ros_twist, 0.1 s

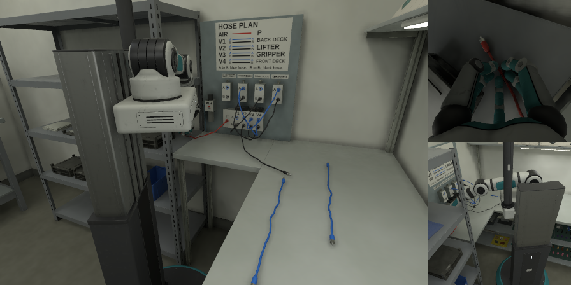R 23 799 10, -37 51 -78, 46 -63 -63, 20, tips 0 -18 147, 18 -6 147, 11 14 146, -11 14 146, -19 -6 147. Base. Camera 224 -713 530, 1 93 -37, 100 -2 -2

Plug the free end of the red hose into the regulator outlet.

twist: {linear: {x: 0.000, y: 0.000, z: 0.000}, angular: {x: 0.00, y: 0.00, z: 0.00}}
gripper: {position: 0.016}
thumb: {thumb_x: 0.000, thumb_y: -0.014, thumb_z: 0.003}
index: {index_x: 0.000, index_y: 0.000, index_z: 0.000}
middle: {middle_x: 0.000, middle_y: 0.000, middle_z: 0.000}
ring: {ring_x: 0.000, ring_y: 0.000, ring_z: 0.000}
little: {little_x: 0.000, little_y: 0.000, little_z: 0.000}
cmd_vel: {linear: {x: 0.000, y: 0.000}, angular: {z: 0.00}}
